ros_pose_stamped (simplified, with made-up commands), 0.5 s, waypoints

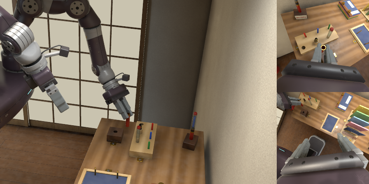R 340 -128 349, 34 27 -90, 61 -79 -1, 94. L 496 209 108, 61 -37 -71, -53 -85 -1, 15. Base. Camera 697 -997 898, -12 87 -49, 98 17 7
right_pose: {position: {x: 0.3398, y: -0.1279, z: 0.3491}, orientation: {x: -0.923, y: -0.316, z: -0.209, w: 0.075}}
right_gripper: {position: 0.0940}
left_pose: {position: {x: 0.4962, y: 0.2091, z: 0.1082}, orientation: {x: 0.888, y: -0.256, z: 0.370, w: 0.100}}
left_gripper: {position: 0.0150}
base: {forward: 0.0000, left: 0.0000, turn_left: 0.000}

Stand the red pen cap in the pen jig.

right_pose: {position: {x: 0.3393, y: -0.1276, z: 0.3494}, orientation: {x: -0.922, y: -0.316, z: -0.210, w: 0.074}}
left_pose: {position: {x: 0.4779, y: 0.1854, z: 0.1000}, orientation: {x: 0.886, y: -0.256, z: 0.372, w: 0.105}}
left_gripper: {position: 0.0002}
base: {forward: -0.0002, left: 0.0000, turn_left: 0.000}
